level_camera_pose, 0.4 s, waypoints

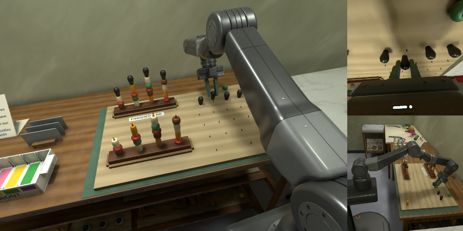R 139 468 741, 9 86 -49, 98 0 18, 24. Base. Camera 533, -6 61 79, 100 9 0
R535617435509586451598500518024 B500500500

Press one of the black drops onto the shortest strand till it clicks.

R506606411509586451598500518015
